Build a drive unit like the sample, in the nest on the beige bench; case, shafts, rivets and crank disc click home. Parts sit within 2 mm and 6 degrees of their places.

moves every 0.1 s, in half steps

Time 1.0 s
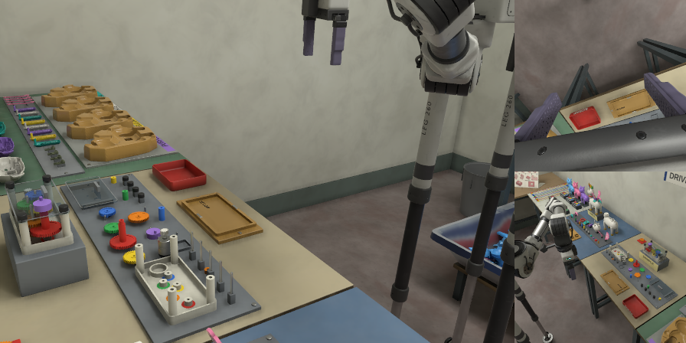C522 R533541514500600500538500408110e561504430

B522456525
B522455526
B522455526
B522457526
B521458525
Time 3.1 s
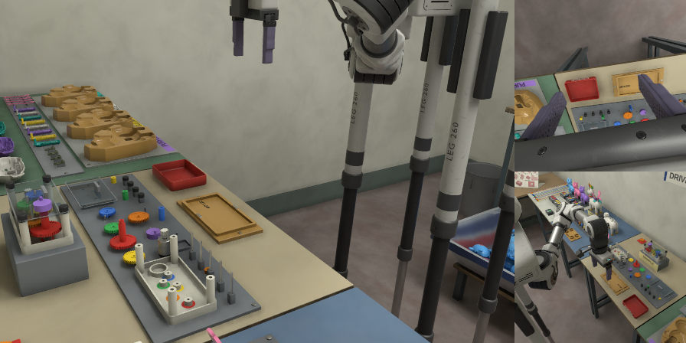C522 R498544515500600500561500421089e544506443

R474538409500464500500
R471542401500460500500
R470544398500458500500
R470544398499458502500e559528485
R469546397499458502500
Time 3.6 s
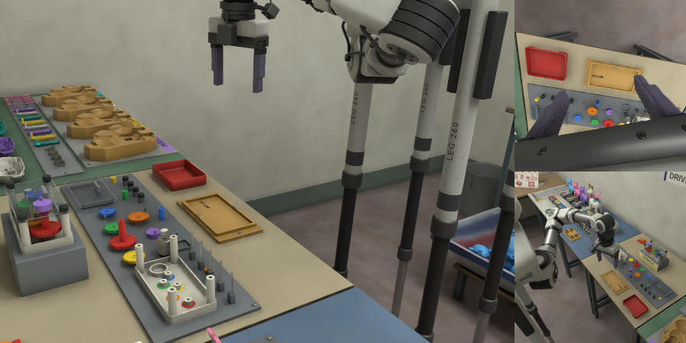C522 R491555490500600500585500447086e559516437

R469546397499458502500
R469546397500458500500
R469546397498458499500
R469548397497458501500
R469548397499458502500
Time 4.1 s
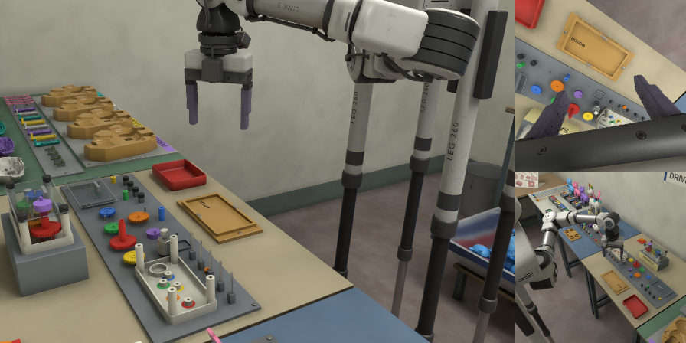C522 R484567465501600500598500480086e567522435

R469548397499458502500
R469548397499458502500
R469548397499458502500
R467548396499458502500
R467548396500458500500
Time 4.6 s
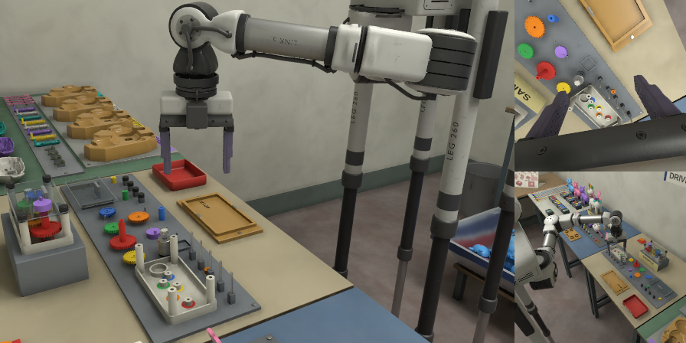C522 R478579439500600501599500517086e568528434

R466548398500458500500
R468550399499458502500
R469548404497460501500
R472542417497466501500
R477534435499474502500
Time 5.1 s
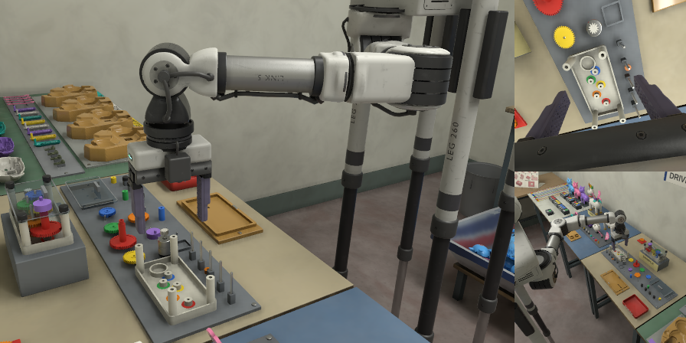C522 R471591416501600501588499548086e560534433

R485526459499484502500
R491520478499492502500
hold
hold
hold
hold
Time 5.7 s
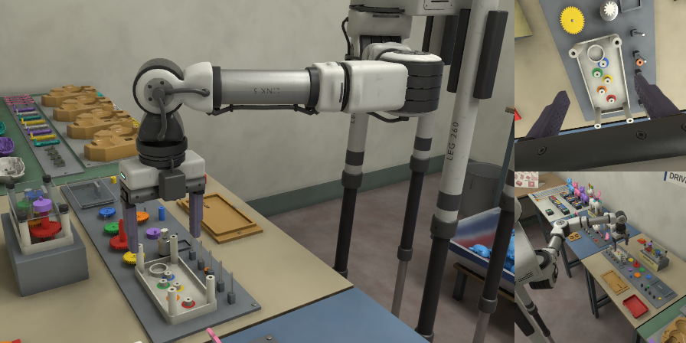C522 R470595411500600500585500553086e558536433

hold
R504504500499498497500
R507508499
R506516501
R504528500
R502546501
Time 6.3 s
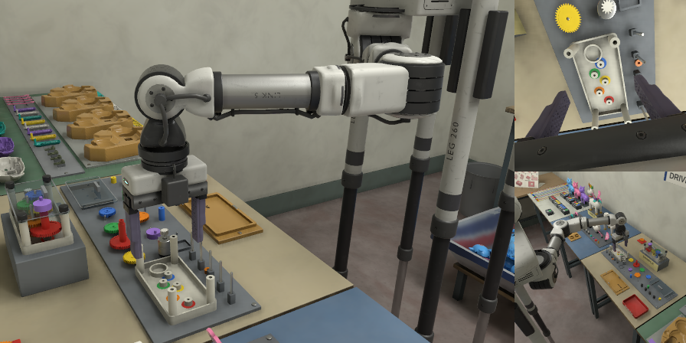C522 R471598411501600500585499553086e558537433

R500558500
R498558499
R498550499
R500534500
R500522500
